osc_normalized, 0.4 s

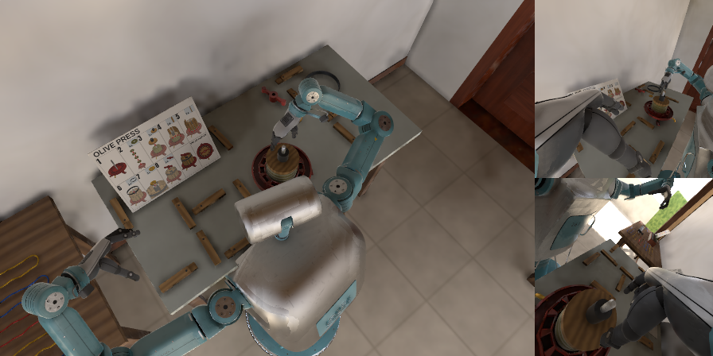R 403 -283 987, 1 1 -100, 17 98 1, 56, tips 15 -2 124, 15 94 126, 6 43 75. L 362 324 1165, -41 -58 -71, -82 57 0, 96, tips 15 12 123, 21 -106 124, 4 -106 125. Base. Camera -36 246 2107, 30 -31 -90, -70 -71 1

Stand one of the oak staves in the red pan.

[0.397, -0.337, -0.055, -0.001, 0.003, -0.396, 0.20, 0.001, 0.058, 0.001, 0.000, -0.052, 0.000, 0.000, 0.000, 0.000, 0.000, 0.000, 0.000, 0.000, 0.000, 0.000, -1.00, 0.000, 0.000, 0.000, 0.000, 0.000, 0.000, 0.000, 0.000, 0.000, 0.000, 0.000, 0.000]
